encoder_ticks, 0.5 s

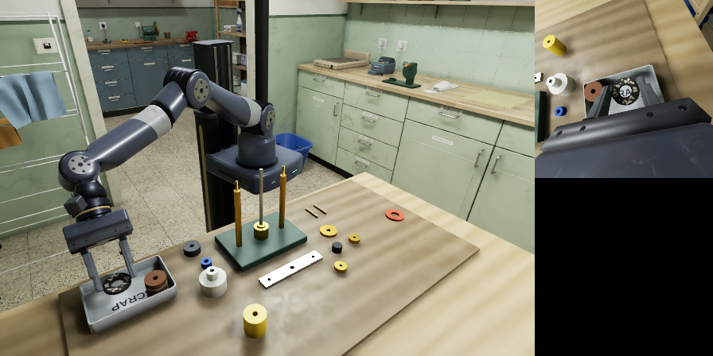R joints 79 68 35 46 65 98, 341 -668 897, 69 -15 -71, -21 -98 0, 49. Torso joints 436. Base. Camera 849 -804 1360, -59 65 -48, 73 68 1
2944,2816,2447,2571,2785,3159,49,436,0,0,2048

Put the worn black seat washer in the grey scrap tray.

2943,2835,2454,2579,2768,3139,41,436,0,0,2048
